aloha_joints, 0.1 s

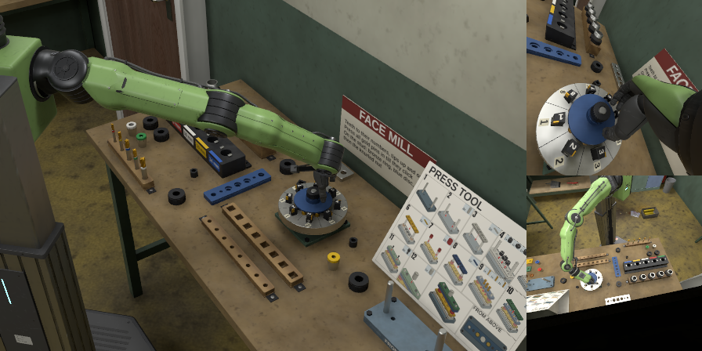R joints -51 83 41 51 74, 246 -723 911, 4 -7 -100, 99 16 3, 47, tips 15 14 124, 23 78 125, 6 74 125, -10 40 66. Torso joints 753. Base. Camera -1146 -850 2063, 77 16 -62, 20 -98 -1
[-0.896, 1.455, 0.712, 0.896, 1.284, 0.49, 0.015, 0.014, 0.124, 0.023, 0.078, 0.125, 0.006, 0.074, 0.125, -0.010, 0.040, 0.066, 0.753, 0.000, 0.000, 0.000]

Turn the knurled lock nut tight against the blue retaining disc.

[-0.907, 1.475, 0.746, 0.924, 1.298, 0.51, 0.016, 0.014, 0.124, 0.024, 0.078, 0.125, 0.007, 0.079, 0.126, -0.010, 0.041, 0.065, 0.753, 0.000, 0.000, 0.000]
